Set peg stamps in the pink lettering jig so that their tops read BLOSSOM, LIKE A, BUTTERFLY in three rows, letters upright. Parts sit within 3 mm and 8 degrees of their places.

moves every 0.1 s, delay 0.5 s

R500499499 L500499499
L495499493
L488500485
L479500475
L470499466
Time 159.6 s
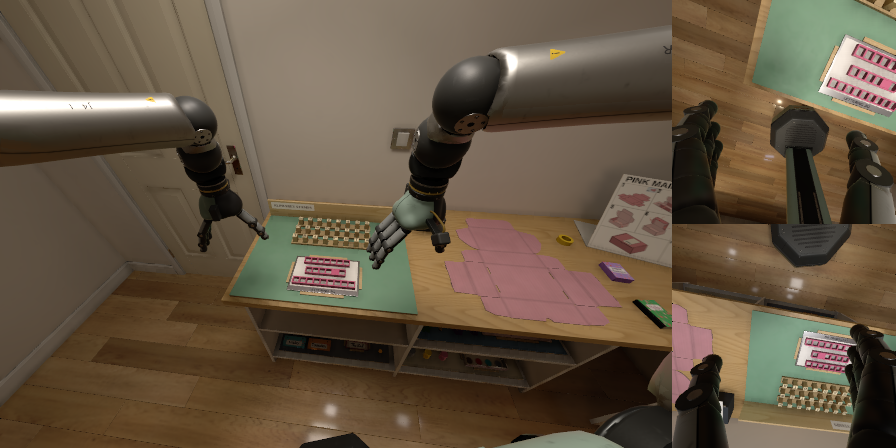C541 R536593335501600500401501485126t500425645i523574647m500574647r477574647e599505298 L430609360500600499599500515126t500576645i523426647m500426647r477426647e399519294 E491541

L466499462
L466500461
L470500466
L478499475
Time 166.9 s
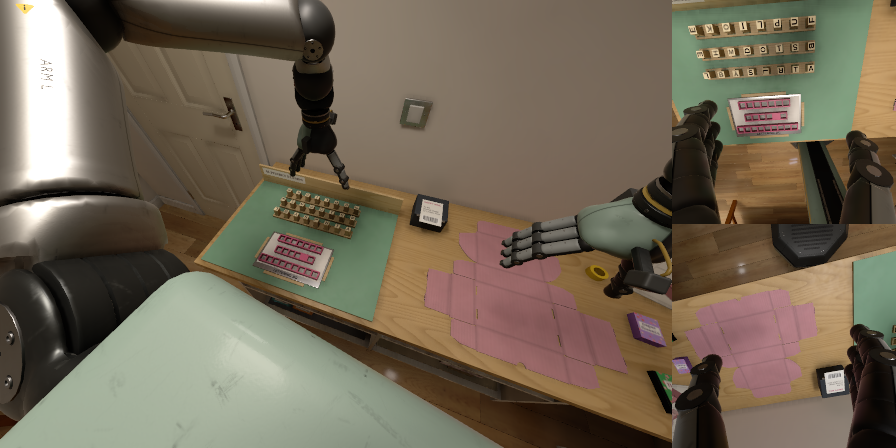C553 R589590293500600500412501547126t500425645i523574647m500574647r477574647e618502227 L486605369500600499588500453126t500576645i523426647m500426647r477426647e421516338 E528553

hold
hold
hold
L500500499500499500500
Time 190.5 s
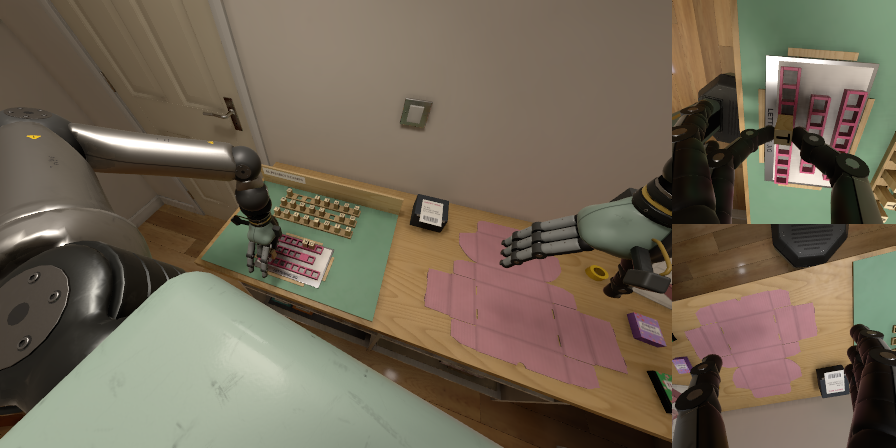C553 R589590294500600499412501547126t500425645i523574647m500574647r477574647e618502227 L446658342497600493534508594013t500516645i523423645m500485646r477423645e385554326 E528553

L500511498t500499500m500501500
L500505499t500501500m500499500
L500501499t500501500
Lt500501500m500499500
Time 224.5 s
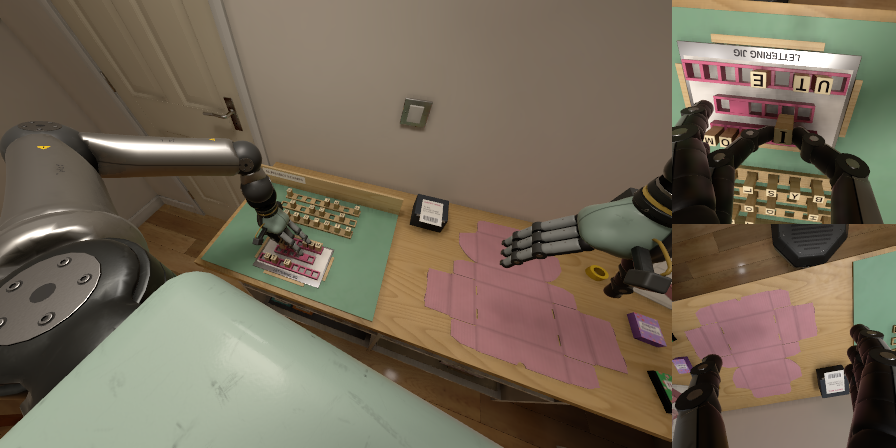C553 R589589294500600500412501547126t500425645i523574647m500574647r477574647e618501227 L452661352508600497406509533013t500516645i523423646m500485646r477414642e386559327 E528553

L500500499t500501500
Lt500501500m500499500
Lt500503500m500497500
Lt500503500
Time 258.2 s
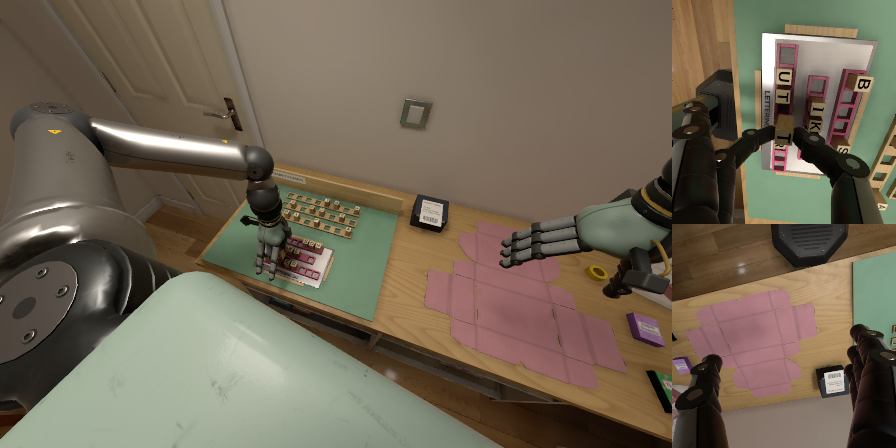C553 R590590294501600500412501547126t500425645i523574647m500574647r477574647e619502227 L452658341497600494534507594013t500516645i523416643m500486647r477411640e390554330 E528553

L500521499
L500518499t500493497i500496498m500510496
L501514499t500498499i500499499m500503499
L501508499t500501500i500501500m500499500
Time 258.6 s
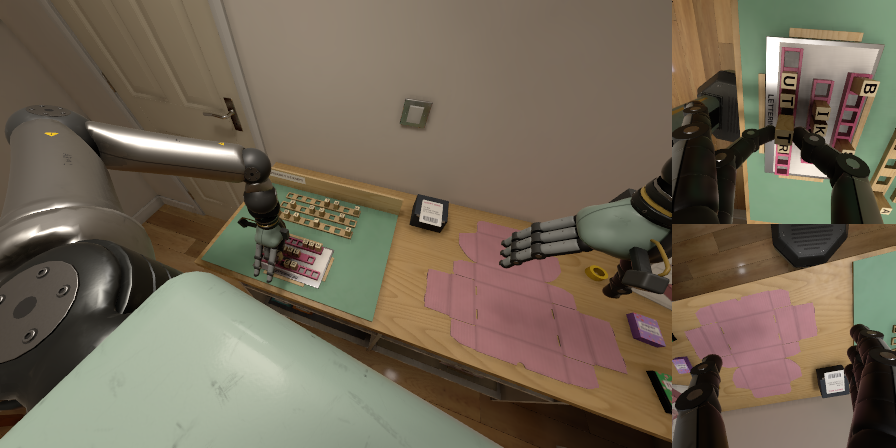C553 R589590294500600499412501547126t500425645i523574647m500574647r477574647e618502227 L451659340497600493534507594013t500516645i523416643m500486647r477411640e390555330 E528553

L500503499
Lt500501500i500500501
Lt500501500i500498499m500499500
Lt500503500i500496498m500497500r500497498
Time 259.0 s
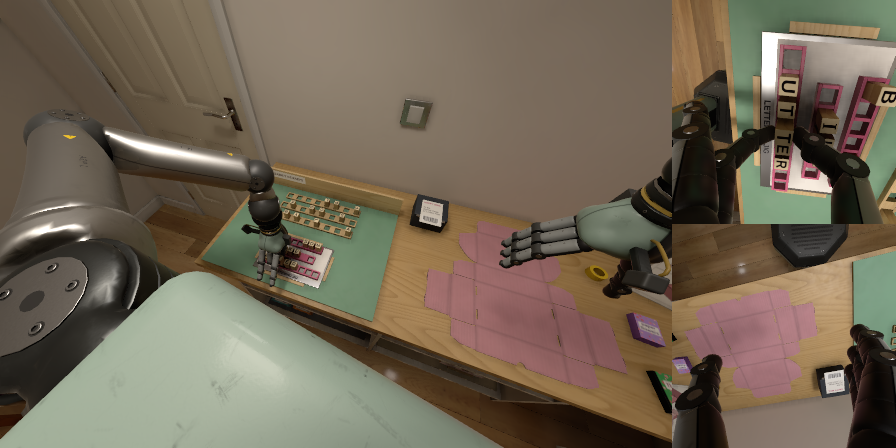C553 R589590294501600500412501547126t500425645i523574647m500574647r477574647e618502227 L451668340497600493533508594013t500516645i523415643m500485647r477411640e392558333 E528553

Lt500505500m500495500
Lt500503500i500495497m500497500r500496497
L500497499i500491494r500494495
L500491499i500492494r500495496
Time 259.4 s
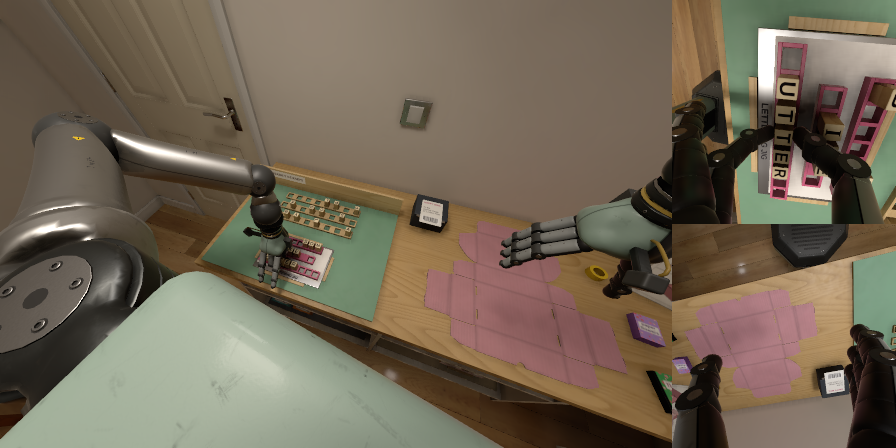C553 R589590294501600500412501547126t500425645i523574647m500574647r477574647e618502227 L451669340497600493533507594016t500518645i523416643m500484647r477411640e392558333 E528553

L501484500
L504482506i500496497r500489491
L509485514i500496496r500491492
L516489526r500492493
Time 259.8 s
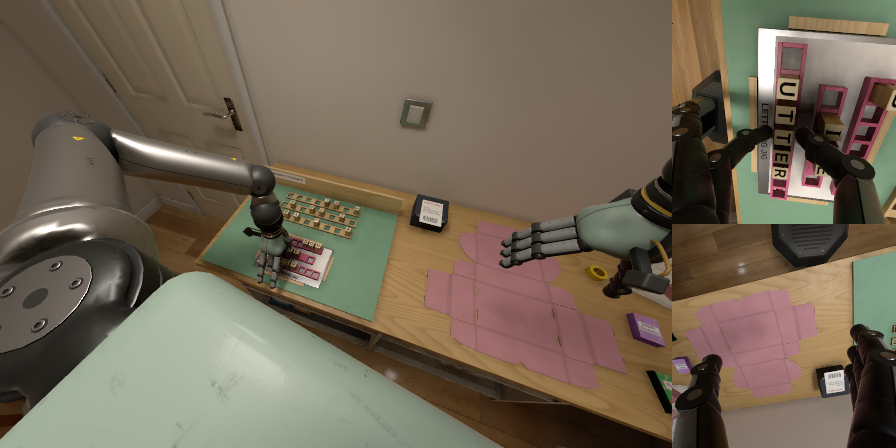C553 R589590294500600500412501547126t500425645i523574647m500574647r477574647e618502227 L451669340497600493533507594024t500521645i523412641m500480647r477409639e392558333 E528553

L521492536i500496497r500496496
L525495542i500495496r500497498e534493522
L527496545e539494522
L528496547500500500500i500496497r500496496e542497521
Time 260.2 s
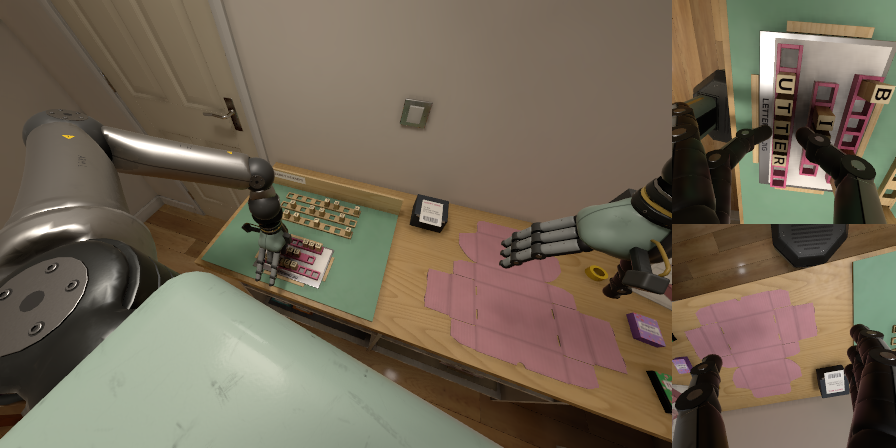C553 R589590294501600500412501547126t500425645i523574647m500574647r477574647e619502227 L453663343497600493533507594024t500522645i523406636m500480647r477404635e393556333 E528553

L527498547i500496497r500497497e544500519
L527500547500500500500i500496496e547499518
L526502545i500497497
L525502541i500496496
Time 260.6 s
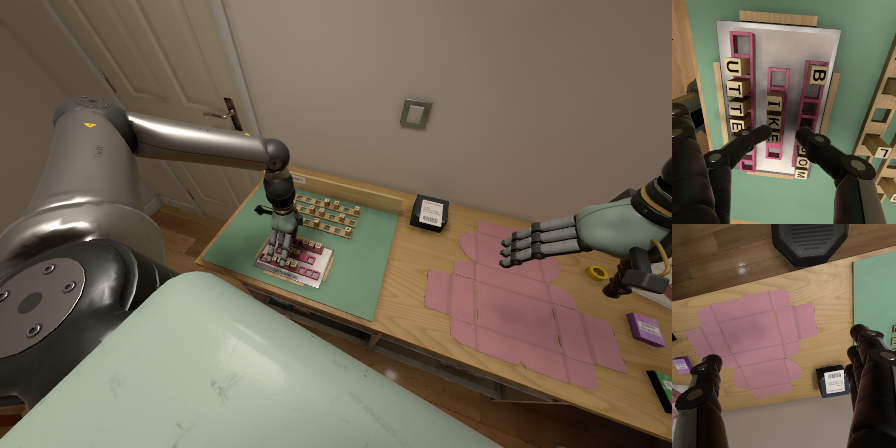C553 R590590294501600500412501547126t500425645i523574647m500574647r477574647e618502227 L460661356497600493533508594024t500522645i523404635m500480647r477402633e402554339 E528553

L521505535i500497498
L515505526
L509507516i500497497
L503508507
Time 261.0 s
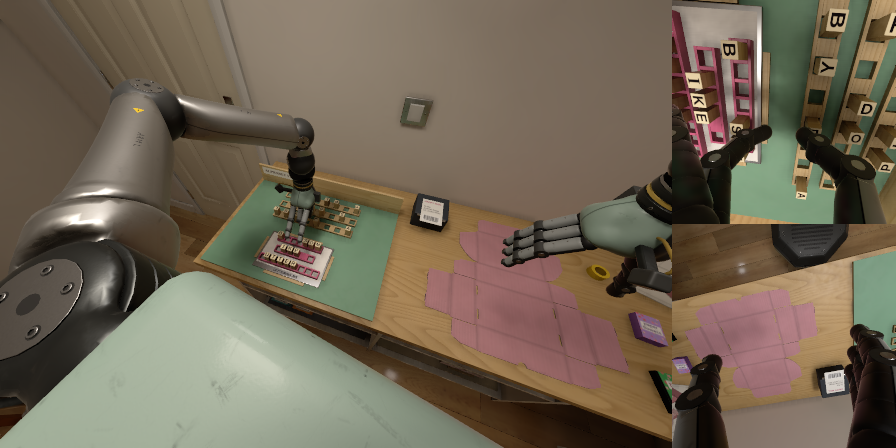C553 R589589293501600500412501547126t500425645i523574647m500574647r477574647e618501226 L472660377497600492533509594024t500522645i523400632m500480647r477398630e420552348 E528553

L500508501500501500500
L499505499
hold
hold
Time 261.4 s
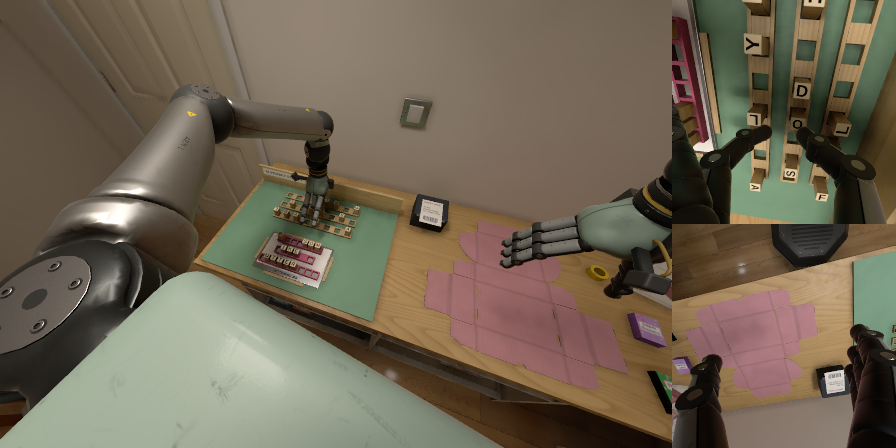C553 R589590293500600500412501547126t500425645i523574647m500574647r477574647e618502226 L481663393497600491533509594024t500522645i523400631m500480647r477398629e438556351 E528553

hold
L500505499501500500500
L499511499t500498500m500503500
L499511499t500495500m500506500
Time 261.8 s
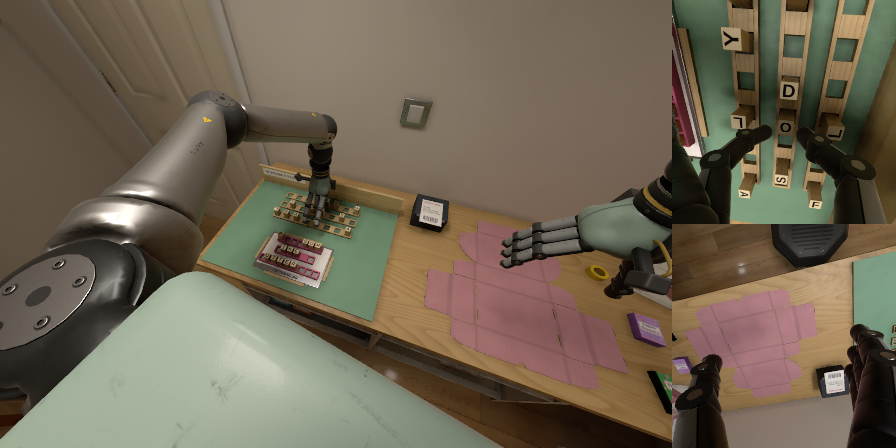C553 R589589293500600500412501547126t500425645i523574647m500574647r477574647e618502226 L483666395497600491534509594024t500522645i523398629m500480647r477398629e442558352 E528553

L499507499t500495500
L500503499t500495500m500506500
Lt500497500m500502500
Lt500497499i500501501m500506498r500501501
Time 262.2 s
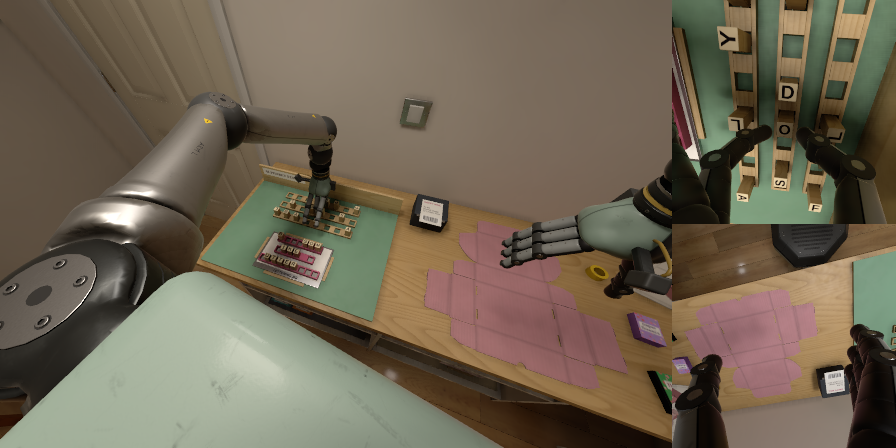C553 R589589293500600500412501547126t500425645i523574647m500574647r477574647e618502226 L482669395497600492534509594023t500521645i523397629m500480647r477398629e442560352 E528553

Lt500494497i500505504m500511495r500505504
L500498498t500492496i500506505m500515493r500506505
L500492498i500506505m500514494r500506505
L499485499t500491497i500506505r500506505
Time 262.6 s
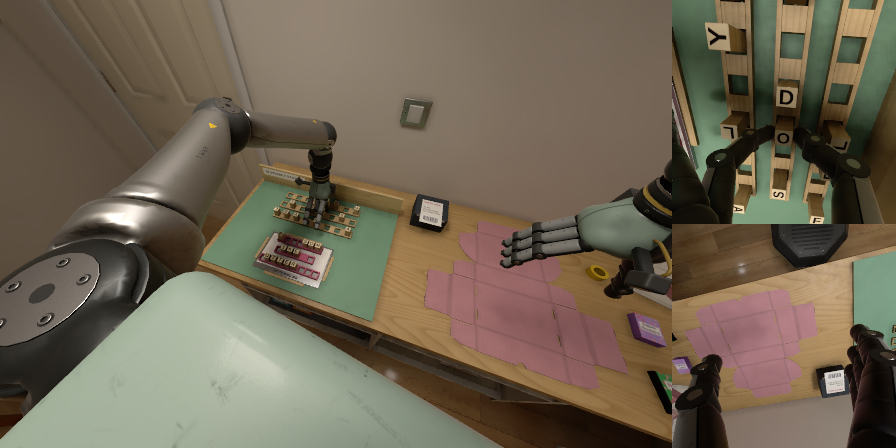C553 R589589293500600500412501547126t500425645i523574647m500574647r477574647e618502226 L482671395497600492534509594015t500517645i523397629m500484648r477398629e443561352 E528553

L499476499i500507505r500507505
L499471498500499500500i500507505r500507504
L496476493500492500500i500507504r500507504
L491484486500483500500i500507504r500507504
L484490478500473500500i500507504r500507504
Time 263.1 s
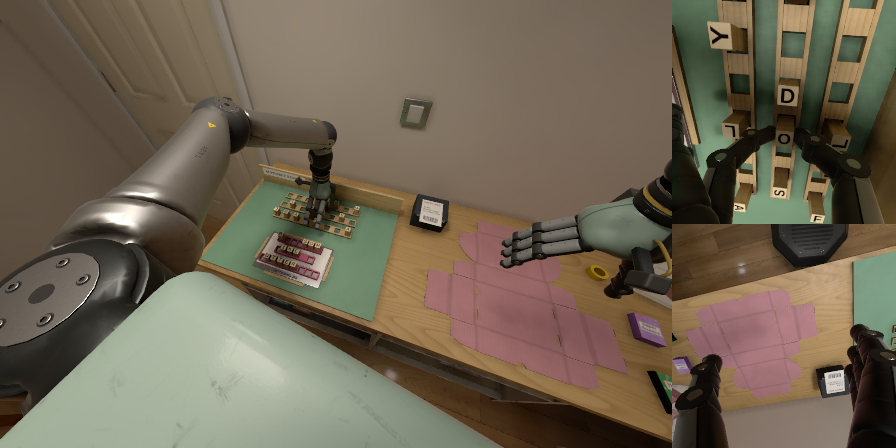C553 R589589293500600500412501547126t500425645i523574647m500574647r477574647e618502226 L483670395497600492534509594013t500517645i523403634m500486646r477403634e442560352 E528553

Re500501503 L480493472500463500500i500507504r500507504e459500492
L476495466500457500500i500506503r500507503e454503489
Re500500502 L475496464500453500500e452504484
L474498463500451500500e454506482
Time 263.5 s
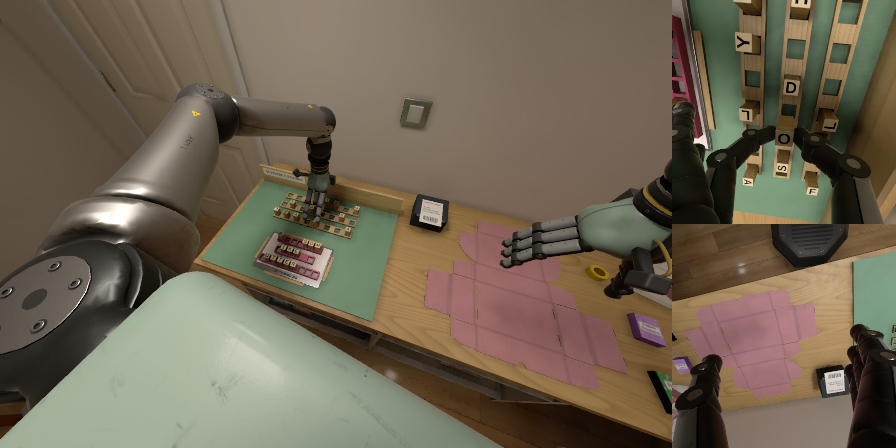C553 R589589293500600500412501547126t500425645i523574647m500574647r477574647e618502226 L482660394497600492529508595013t500517645i523411639m500486646r477412639e437555351 E528553

L475499463500452500500i500502501e457506478
L477501467500456500500e464505480
L482503472500463500500
L487505479499473500500
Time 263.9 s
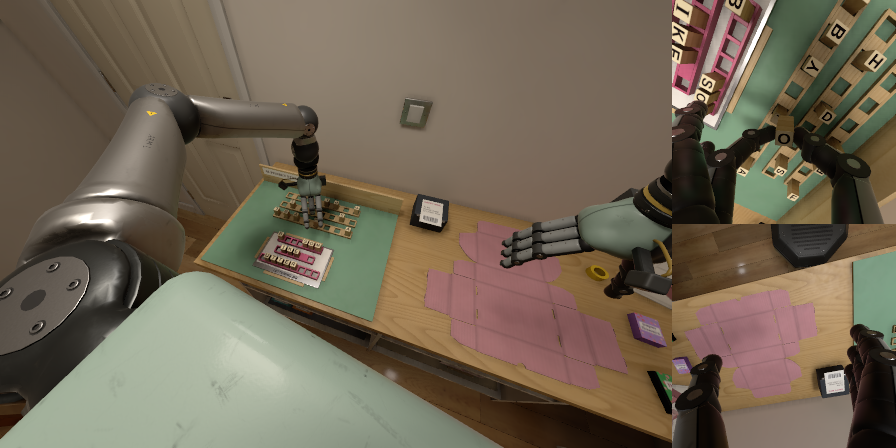C553 R589589293500600500412501547126t500425645i523574647m500574647r477574647e618502226 L472656381502600493470507595013t500517645i523420644m500486646r477421644e414555345 E528553

L491505486499483500500
L495503493500491500500
L499500497500497500500
hold
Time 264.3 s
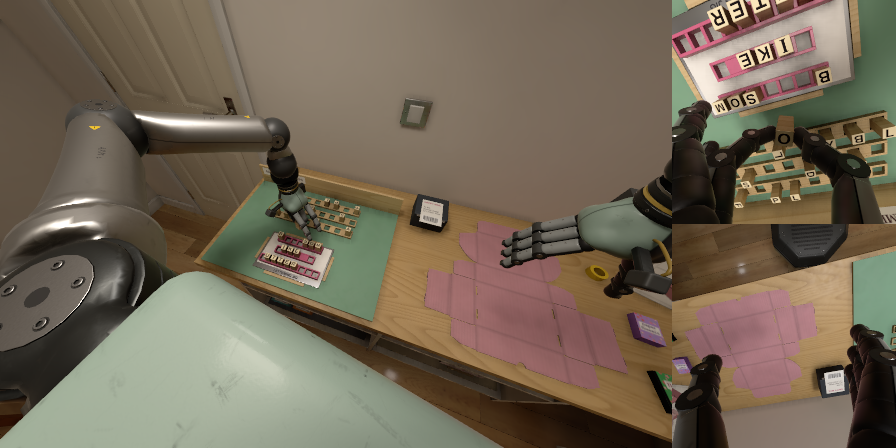C553 R589589293500600500412501547126t500425645i523574647m500574647r477574647e619502227 L462656367506600496416507554013t500517645i523422645m500486646r477423645e397557336 E528553

hold
L500509499
L500519498500500501500
L500522498
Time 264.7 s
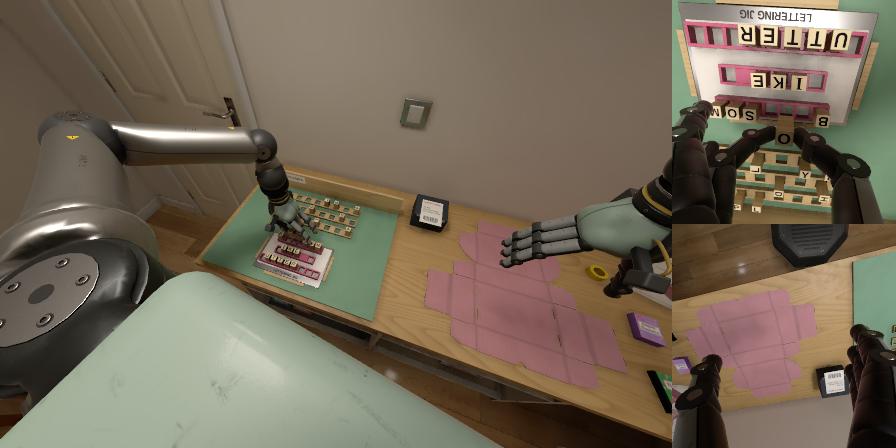C553 R589590294500600500412501547126t500425645i523574647m500574647r477574647e619502227 L459658362506600497406507534013t500517645i523422645m500486646r477423645e394558334 E528553

L500519499501500500500t500493498m500510497
L500514499t500498499m500503499
L500508499t500501500m500500499
Lm500500499
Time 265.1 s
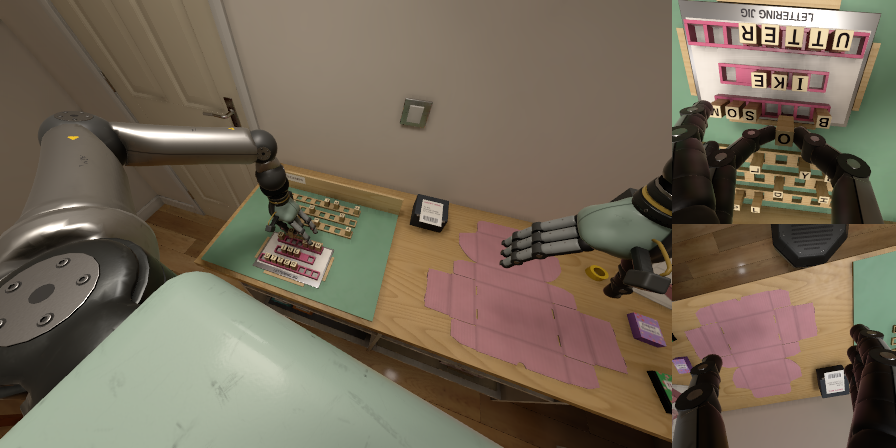C553 R589590294501600500412501547126t500425645i523574647m500574647r477574647e618502227 L459661362506600497406507534013t500517645i523422645m500486646r477423645e395560335 E528553

Lt500501500m500499500
Lt500501500
Lt500503500i500498499m500497500r500498499
Lt500504500m500496500
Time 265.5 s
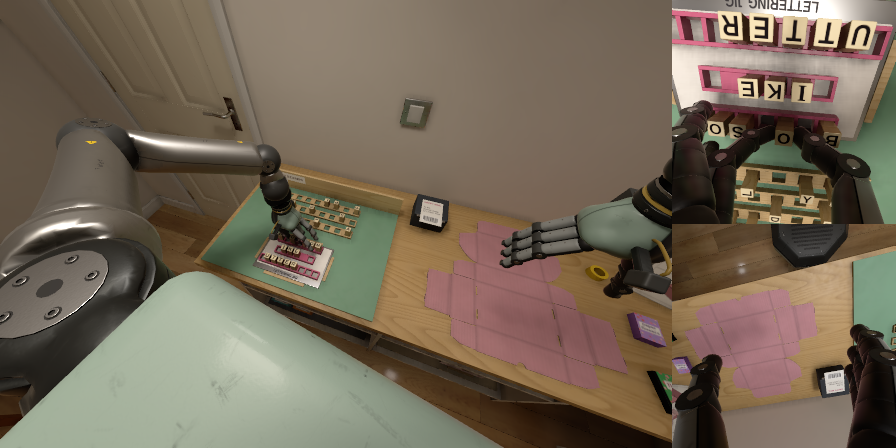C553 R589590293501600500412501547126t500425645i523574647m500574647r477574647e618502227 L459669362505600497406506534014t500517645i523422645m500485647r477423645e396562335 E528553

Lt500503500i500494497r500494498
L500498499t500501500i500487492r500486493
L500491499i500486492r500484490
L501483500i500487491r500487491
L505482507i500489492r500489492
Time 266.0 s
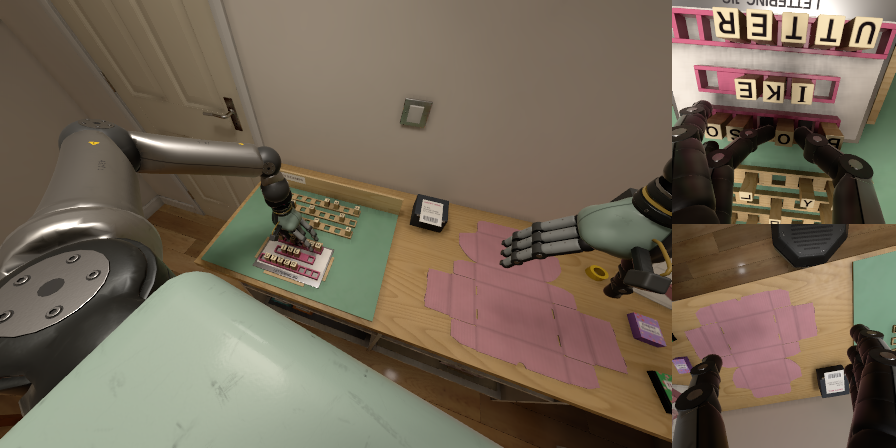C553 R589590294500600500412501547126t500425645i523574647m500574647r477574647e618502227 L459669362506600498406506534021t500520645i523421645m500482647r477422644e396562335 E528553

L510485515i500491493r500493494
L518489527r500496496e525494517
L524492538
L528495545500500499500r500498498
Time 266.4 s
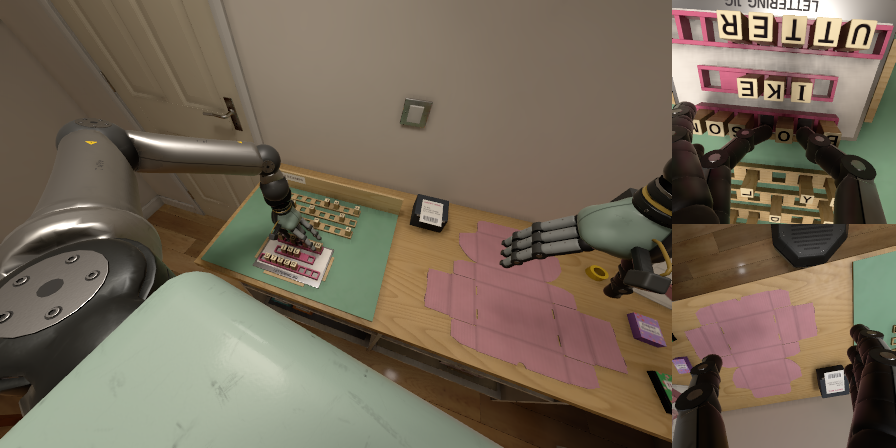C553 R589590293501600500412501547126t500425645i523574647m500574647r477574647e618502227 L459666362506600498406506534024t500522645i523407636m500480647r477406636e395561335 E528553

L530497547r500498498
L531498548500500499500
L530499547
L527501543r500498498
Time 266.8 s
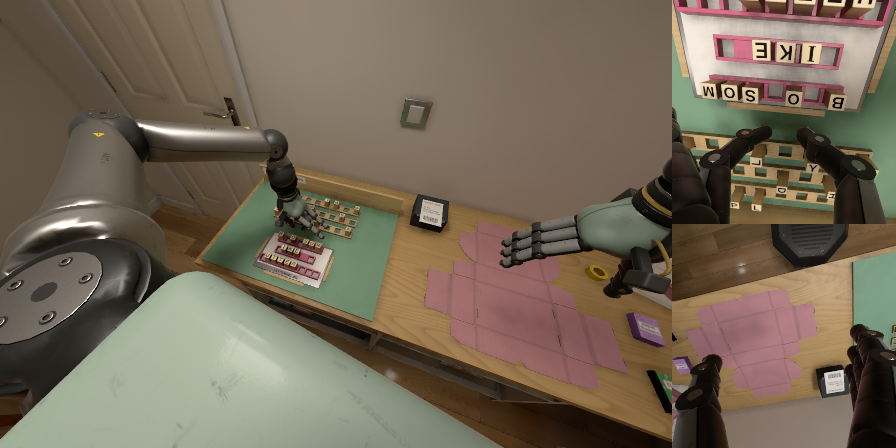C553 R590590294501600500412501547126t500425645i523574647m500574647r477574647e619502227 L466661374506600497406506534024t500522645i523398630m500480647r477402633e404559341 E528553

L522503536501500499500
L515505526r500497497
L510507517
L504508508r500495496
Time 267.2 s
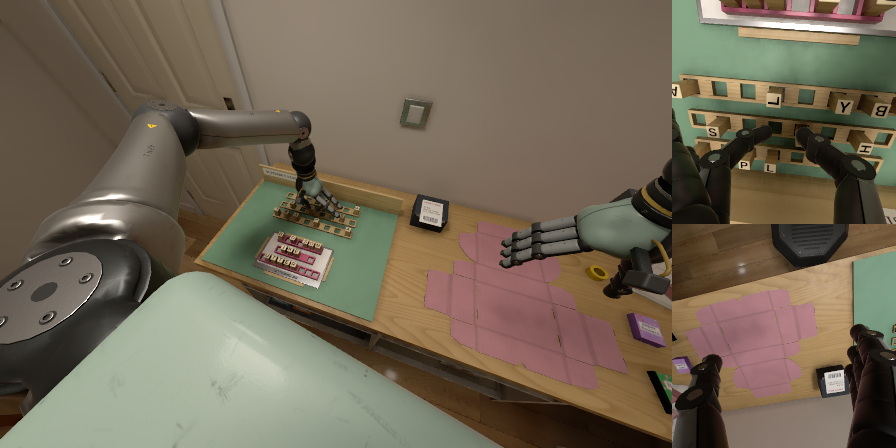C553 R589590293501600500412501547126t500425645i523574647m500574647r477574647e618502226 L479661395507600496406508534024t500522645i523398629m500480647r477403634e425561349 E528553

L500508502
L499505499r500495496
Lr500496496
Lr500496497
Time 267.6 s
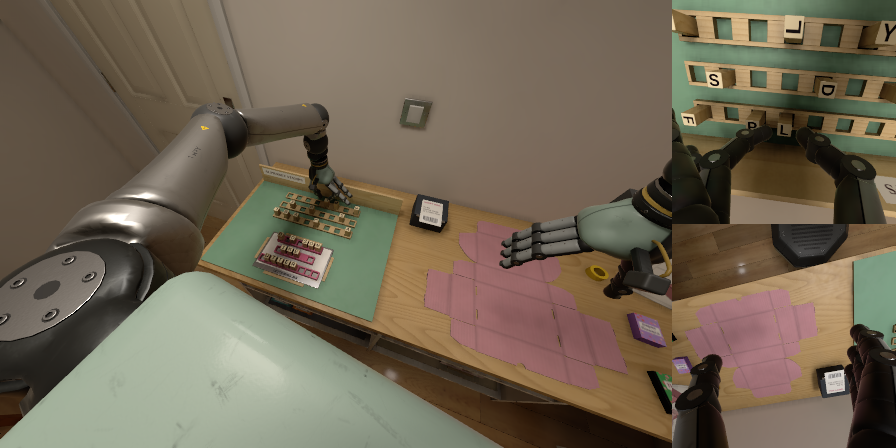C553 R589590293500600500412501547126t500425645i523574647m500574647r477574647e618502226 L487664407508600496406509534024t500522645i523398629m500480647r477405636e444564351 E528553

hold
hold
hold
hold
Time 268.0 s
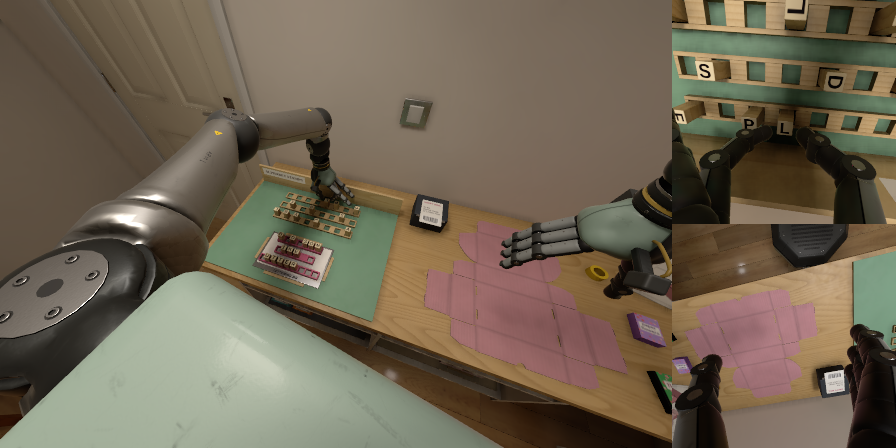C553 R589590293500600500412501547126t500425645i523574647m500574647r477574647e618502226 L487667408508600497406509534024t500522645i523398629m500480647r477400632e446566351 E528553

L499498498
hold
hold
hold
